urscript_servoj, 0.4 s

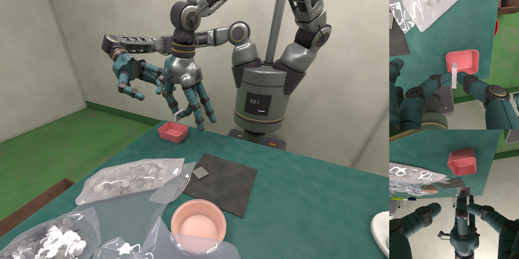R joints 81 79 95 83 -44 78 -164, 679 -410 205, 25 81 -52, -96 29 0, 62, tips 0 -47 222, 37 164 206, 0 44 224, -37 161 210. L joints -37 58 -11 77 0 54 116, 683 -253 155, -4 -15 -99, -9 -98 15, 7, tips 0 20 232, 37 -132 228, 0 -16 235, -37 -146 221. Torso joints 24. Camera 1276 129 491, -76 -39 -52, -46 89 -1
servoj([1.4082, 1.3793, 1.6504, 1.4535, -0.7712, 1.3632, -2.8698]) # right
rq_move(176) # right
set_thumb([0.000, -0.047, 0.222]) # right
set_index([0.037, 0.164, 0.206]) # right
set_middle([0.000, 0.044, 0.224]) # right
set_ring([-0.037, 0.161, 0.210]) # right
servoj([-0.6539, 1.0121, -0.1855, 1.3355, 0.0071, 0.9375, 2.0203]) # left
rq_move(246) # left
set_thumb([0.000, 0.020, 0.232]) # left
set_index([0.037, -0.132, 0.228]) # left
set_middle([0.000, -0.016, 0.235]) # left
set_ring([-0.037, -0.146, 0.221]) # left
set_torso([0.024])

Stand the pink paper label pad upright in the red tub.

servoj([1.3964, 1.2688, 1.6248, 1.4095, -0.8298, 1.4016, -2.8523]) # right
rq_move(177) # right
set_index([0.037, 0.163, 0.207]) # right
set_middle([0.000, 0.043, 0.225]) # right
set_ring([-0.037, 0.165, 0.206]) # right
servoj([-0.7971, 1.1899, -0.2792, 1.2155, -0.0130, 0.9569, 2.2519]) # left
rq_move(255) # left
set_thumb([0.000, 0.016, 0.230]) # left
set_middle([0.000, -0.009, 0.232]) # left
set_ring([-0.037, -0.146, 0.222]) # left
